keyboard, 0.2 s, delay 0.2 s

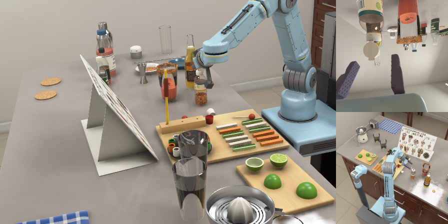R 61 534 1499, -33 52 78, -88 12 -46, 63. Base. Camera 714, -3 43 90, 100 8 0

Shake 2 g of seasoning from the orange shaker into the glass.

> a7 f13 w7 i2 e4 j3
